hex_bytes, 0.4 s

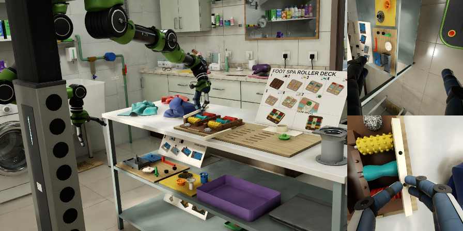R 113 427 1905, -18 98 -3, -59 -8 80, 5, tips 0 -13 145, 12 8 145, -12 12 146. L -444 502 1799, 40 85 35, -64 53 -56, 126, tips 0 75 145, 12 -74 147, -12 -74 147. Base. Camera 509, -2 24 97, 100 7 0

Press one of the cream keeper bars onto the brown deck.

7FE8087F7807801801FFF80080D7F48008198108008008007FD8057FC8008008000008008008008008008008008008008078047FF
